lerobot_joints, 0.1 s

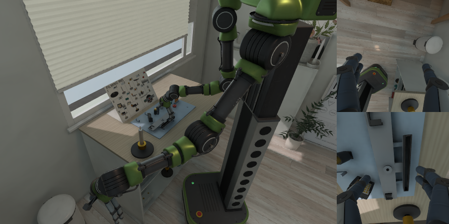R joints 14 -19 98 -19 -43 -141, 385 -311 875, 6 8 -100, -75 66 0, 99, tips 0 -59 146, 12 57 146, -12 58 147. L joints 26 31 61 38 -70 109, 671 437 1020, 9 3 -100, 79 -61 6, 126, tips 0 75 145, 12 -74 147, -12 -74 147. Torso joints 823. Base. Camera 465 862 1803, -7 -79 -60, -100 9 1
{"right_j1.pos": 14.4, "right_j2.pos": -18.9, "right_j3.pos": 98.2, "right_j4.pos": -19.4, "right_j5.pos": -42.6, "right_j6.pos": -140.7, "right_grip.pos": 79, "right_thumb_x.pos": 0.0, "right_thumb_y.pos": -58.8, "right_thumb_z.pos": 145.7, "right_index_x.pos": 11.5, "right_index_y.pos": 57.3, "right_index_z.pos": 146.3, "right_middle_x.pos": -11.5, "right_middle_y.pos": 57.7, "right_middle_z.pos": 146.7, "left_j1.pos": 26.2, "left_j2.pos": 31.1, "left_j3.pos": 61.1, "left_j4.pos": 38.4, "left_j5.pos": -70.5, "left_j6.pos": 108.7, "left_grip.pos": 100, "left_thumb_x.pos": 0.0, "left_thumb_y.pos": 75.2, "left_thumb_z.pos": 145.4, "left_index_x.pos": 11.5, "left_index_y.pos": -74.1, "left_index_z.pos": 146.5, "left_middle_x.pos": -11.5, "left_middle_y.pos": -74.1, "left_middle_z.pos": 146.5, "t1.pos": 823.1, "forward.pos": 0.0, "left.pos": 0.0, "turn_left.pos": 0.0}

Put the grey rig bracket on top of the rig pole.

{"right_j1.pos": 14.3, "right_j2.pos": -18.6, "right_j3.pos": 96.7, "right_j4.pos": -19.9, "right_j5.pos": -41.5, "right_j6.pos": -139.9, "right_grip.pos": 79, "right_thumb_x.pos": 0.0, "right_thumb_y.pos": -58.7, "right_thumb_z.pos": 145.6, "right_index_x.pos": 11.5, "right_index_y.pos": 57.7, "right_index_z.pos": 146.3, "right_middle_x.pos": -11.5, "right_middle_y.pos": 57.6, "right_middle_z.pos": 146.6, "left_j1.pos": 26.2, "left_j2.pos": 31.2, "left_j3.pos": 61.1, "left_j4.pos": 38.4, "left_j5.pos": -70.5, "left_j6.pos": 108.7, "left_grip.pos": 100, "left_thumb_x.pos": 0.0, "left_thumb_y.pos": 75.2, "left_thumb_z.pos": 145.4, "left_index_x.pos": 11.5, "left_index_y.pos": -74.1, "left_index_z.pos": 146.5, "left_middle_x.pos": -11.5, "left_middle_y.pos": -74.1, "left_middle_z.pos": 146.5, "t1.pos": 823.1, "forward.pos": 0.0, "left.pos": 0.0, "turn_left.pos": 0.0}
